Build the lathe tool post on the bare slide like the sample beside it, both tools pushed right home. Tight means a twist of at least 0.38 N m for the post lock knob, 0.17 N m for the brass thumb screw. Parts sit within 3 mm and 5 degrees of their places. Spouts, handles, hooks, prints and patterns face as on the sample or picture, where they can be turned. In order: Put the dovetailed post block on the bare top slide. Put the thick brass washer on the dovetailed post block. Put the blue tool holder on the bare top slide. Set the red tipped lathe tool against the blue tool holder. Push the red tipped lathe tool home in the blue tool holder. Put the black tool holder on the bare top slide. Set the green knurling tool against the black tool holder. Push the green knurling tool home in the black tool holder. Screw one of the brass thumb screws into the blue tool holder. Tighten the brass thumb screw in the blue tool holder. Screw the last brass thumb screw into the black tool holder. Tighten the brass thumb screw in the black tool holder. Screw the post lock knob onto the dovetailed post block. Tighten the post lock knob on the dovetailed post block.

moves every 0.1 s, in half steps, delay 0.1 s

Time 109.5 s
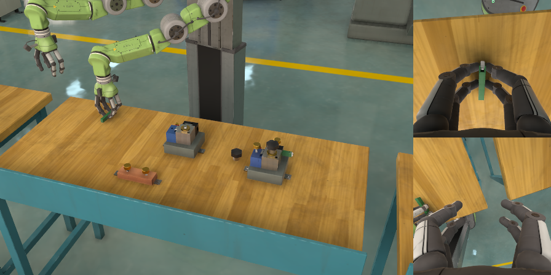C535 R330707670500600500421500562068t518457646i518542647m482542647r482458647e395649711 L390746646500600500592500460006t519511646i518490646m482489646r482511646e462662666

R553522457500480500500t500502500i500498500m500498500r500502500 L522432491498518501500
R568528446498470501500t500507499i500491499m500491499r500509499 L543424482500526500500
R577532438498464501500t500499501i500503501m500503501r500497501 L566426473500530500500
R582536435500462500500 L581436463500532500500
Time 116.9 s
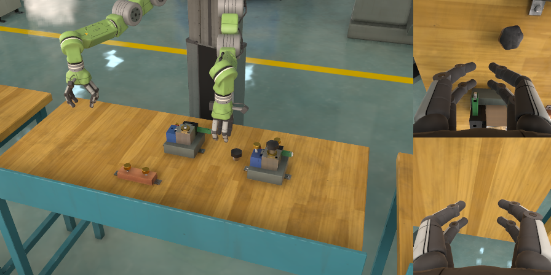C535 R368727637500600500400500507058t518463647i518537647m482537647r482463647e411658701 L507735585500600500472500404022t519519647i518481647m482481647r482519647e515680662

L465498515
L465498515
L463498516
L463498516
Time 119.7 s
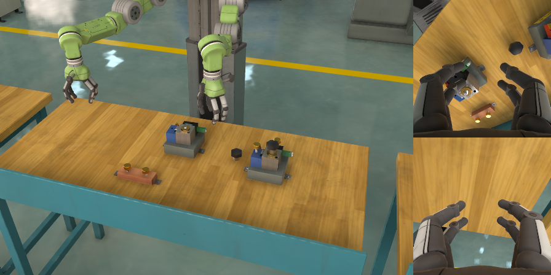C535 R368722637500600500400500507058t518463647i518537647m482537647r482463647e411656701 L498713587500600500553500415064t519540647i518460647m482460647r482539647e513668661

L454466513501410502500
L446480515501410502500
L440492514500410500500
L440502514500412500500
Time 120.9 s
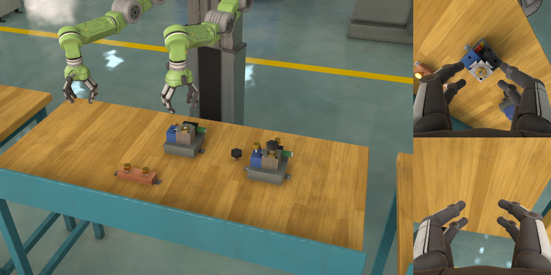C535 R368722637500600500400500507058t518463647i518537647m482537647r482463647e411655701 L470706594501600500588500547064t519540647i518460647m482460647r482540647e506656661

B502500503
B507502513
B515504528
B523506543
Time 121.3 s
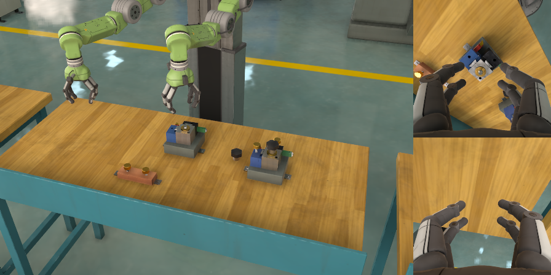C535 R368722636500600500400500507058t518463647i518537647m482537647r482463647e411655699 L470706593500600500588500548064t519540647i518460647m482460647r482540647e506656660

B530508556
B535510565
B538512571
B540512574
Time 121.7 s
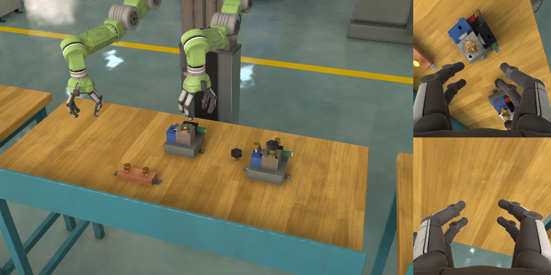C535 R380722606500600500400500491058t518463647i518537647m482537647r482463647e412655676 L488706580500600500579500561064t519540647i518460647m482460647r482540647e512656652

B540512574
B537511571
B533511564
B528509554
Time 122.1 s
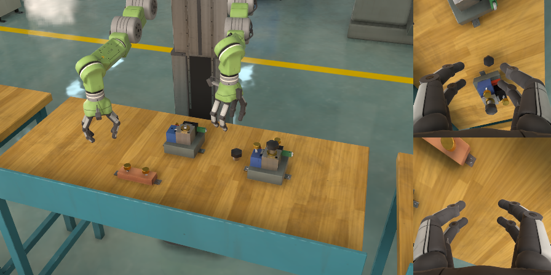C535 R401723572500600500404500472058t518463647i518537647m482537647r482463647e420655644 L512707568500600500566500575064t519540647i518460647m482460647r482540647e523656643

B522506541
B515503527
B507501512
hold
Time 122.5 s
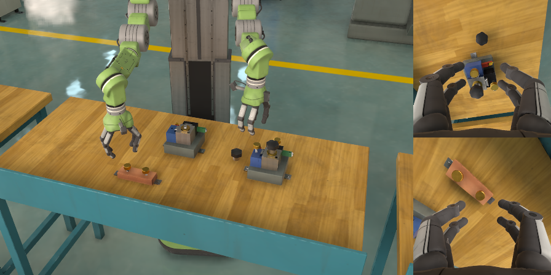C535 R423723549500600500410500457058t518463647i518537647m482537647r482463647e429655627 L533707562500600500554500584064t519540647i518460647m482460647r482540647e531656639

hold
hold
hold
hold
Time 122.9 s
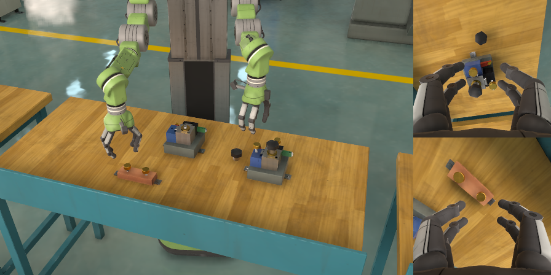C535 R423722549500600500410500457058t518463647i518537647m482537647r482463647e429655627 L533706563500600500553500585064t519540647i518460647m482460647r482540647e531656639

R501518502t500503500i500498500m500498500r500502500
R500536507t500505500i500495500m500495500r500505500
R497550511t500505500
R497552511t500506500i500495500m500495500r500505500
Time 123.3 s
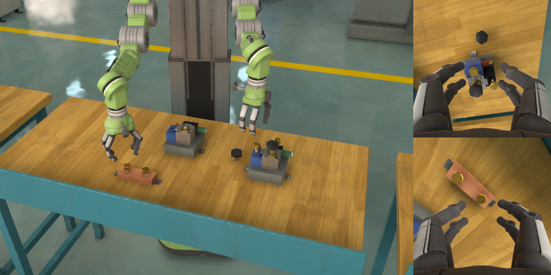C535 R423725549500600500410500457056t518464647i518536647m482537647r482464647e429657627 L533707562500600500553500585064t519540647i518460647m482460647r482540647e531656638

R498548508t500501500i500498500m500499500r500501500
R499536503t500509498i500488498m500488498r500512498
R500520500t500502500i500498500m500497500r500503500
Rt500506498i500492498m500492498r500508498
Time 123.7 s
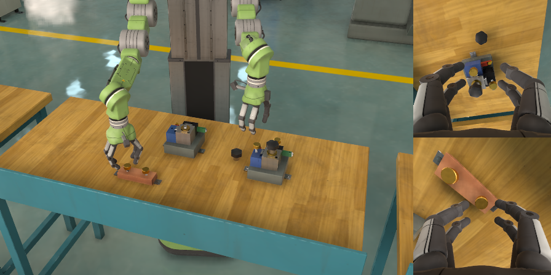C535 R423736551500600500410500457046t518469647i518531647m482532647r482468647e429661626 L533706562500600500553500585064t519540647i518460647m482460647r482540647e531656638

Rt500497501i500503501m500503501r500497501
hold
Ri500504501r500496501
hold
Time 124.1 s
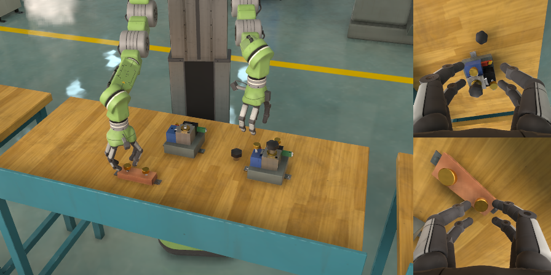C535 R423737550500600500410500457039t518472647i518527647m482528646r482473647e429661627 L533707562500600500553500585064t519540647i518460647m482460647r482540647e531656638

R499498503
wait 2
Rt500507500i500494500m500494500r500506500
Rt500512500i500488500m500488500r500512500
Rt500513500i500487500m500487500r500512500
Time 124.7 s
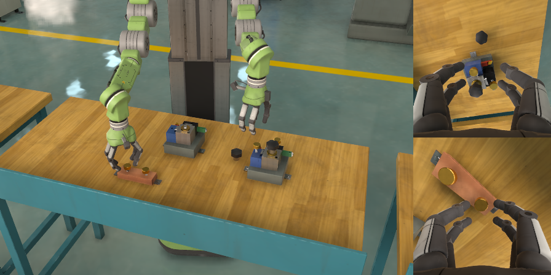C535 R422737550500600500410500457039t518473647i518528647m482528647r482472647e429661627 L533707562500600500553500585064t519540647i518460647m482460647r482540647e531656638

Rt500506500i500488500m500488500r500512500
Ri500499500m500494500r500506500
Rt501504498i500496498m500498499r500502499
Rt501517493i500479491m500483492r500516492
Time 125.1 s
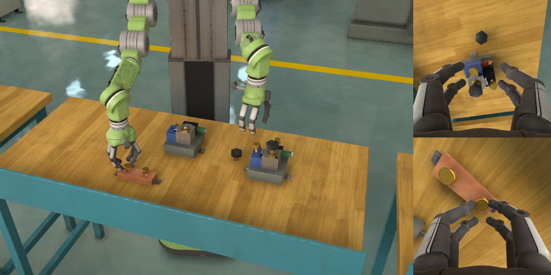C535 R422737551500600500410500457021t518481648i518519648m482515647r482485647e429661627 L533706562500600500553500585064t519540647i518460647m482460647r482540647e531656638

Rt500527487i500463480m500469481r500531482
Rt500532482i500455472m500465475r500535476
Rt500530483i500456473m500472480r500528481
Rt500530484i500457474m500473482r500527482
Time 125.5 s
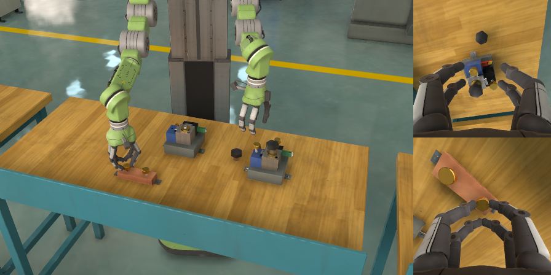C535 R422737551500600500410500457018t518484647i518518647m482505642r482495642e429661627 L533707562500600500553500585064t519540647i518460647m482460647r482540647e531656638

R499500503t500529485i500458475m500473483r500527483
hold
hold
R501482502
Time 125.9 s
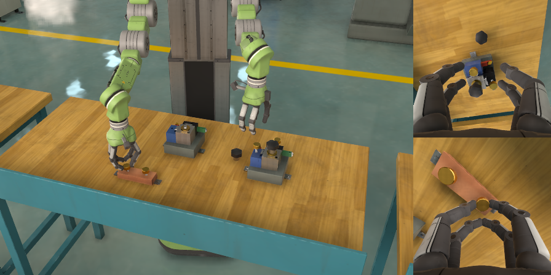C535 R422737551500600500410500457018t519485646i518518647m482505642r482495642e429661627 L533706562500600500553500585064t519540647i518460647m482460647r482540647e531656638

R502464503t500528486i500459476m500474484r500525484
R504450507500498500500
R510446515500494500500t500527486m500475484
R527446535500490500500i501460477r500524485
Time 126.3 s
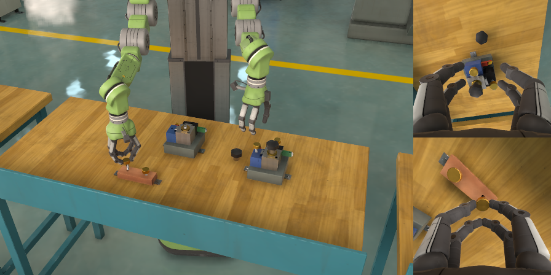C535 R423730551500600500410500456018t519485646i518518647m482505642r482495642e429659628 L533707562500600500553500585064t519540647i518460647m482460647r482540647e531656638

R544450555500488500500i501460477
R554458570500486500500i501461478m500476485
R558466577502484499500
R562476579503484501500
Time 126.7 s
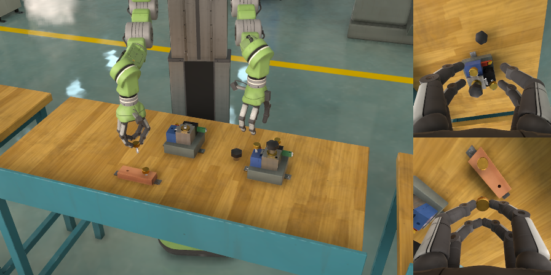C535 R432720563500600499415499448018t519485646i518518647m482505642r482495642e431658639 L533706562500600500553500585064t519540647i518460647m482460647r482540647e531656638

R563482581503484501500e511510566 Le501498497
R564486580502484499500t499526487i501461478r500524486
R563490581502484499500
R561492578502484499500
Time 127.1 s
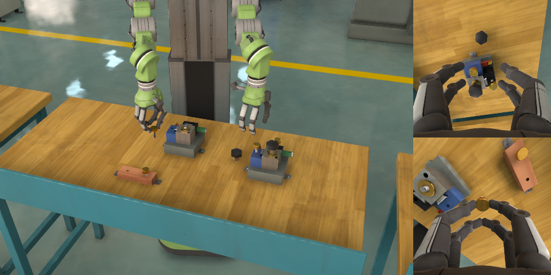C535 R446716579500600499421499438018t518484646i518518647m482505642r482495642e434659654 L533707562500600500553500585064t519540647i518460647m482460647r482540647e531656638

R555496572502486499500
R544498560t501526487i501461478m500477485r500523485
R532500544i501462478
R517500523i501462479m500477486r500523486
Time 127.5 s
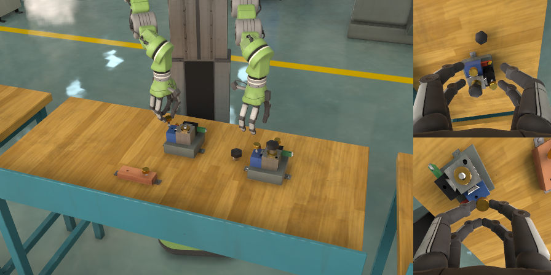C535 R456715593500600499426499432018t518484646i518518647m482505642r482495642e432659666 L533706562500600500553500585064t519540647i518460647m482460647r482540647e531656638

R505500508i501462478
Ri501461478
Ri501461478
R499500503i501461478
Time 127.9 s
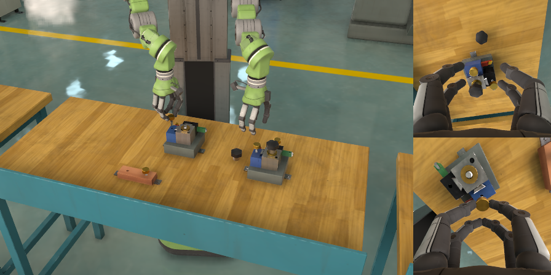C535 R457716594500600500426500432018t519484646i518518647m482505642r482495642e432659667 L533707562500600500553500585064t519540647i518460647m482460647r482540647e531656638

R499504503500498500500i501461478
R499510503i502462478
R499512503i502462478e500518500 Le500498500
R500514500i502462478e500520500 Le500496500
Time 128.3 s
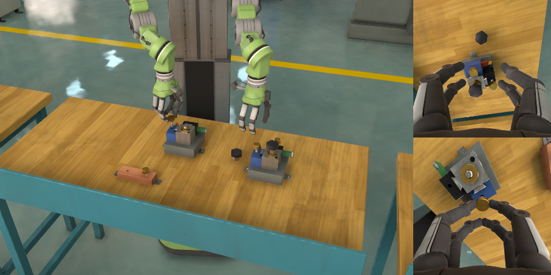C535 R457717595500600500427500432018t519484646i518518647m482505642r482495642e432659667 L533706562500600500553500585064t519540647i518460647m482460647r482540647e531656638

R500514500i502461478
R498512501i502461478
R499508503i502461478
Ri502461478
